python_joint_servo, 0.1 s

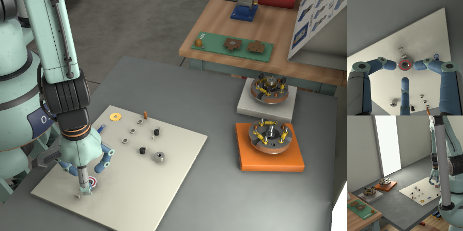R joints 28 32 136 23 8 -170, 278 -158 36, 0 1 -100, -49 87 1, 40, tips 0 -28 133, 24 14 132, -24 14 133. Torso joints 302. Base. Camera 639 -614 717, -24 70 -67, 95 32 0
arm.servo_j([0.490, 0.557, 2.374, 0.401, 0.136, -2.964])
arm.gripper.move(0.040)
arm.move_thumb(0.000, -0.028, 0.133)
arm.move_index(0.024, 0.014, 0.132)
arm.move_middle(-0.024, 0.014, 0.133)
torso.move(0.302)
base.move(0.000, 0.000, 0.000)

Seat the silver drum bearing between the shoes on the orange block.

arm.servo_j([0.488, 0.563, 2.373, 0.407, 0.130, -2.970])
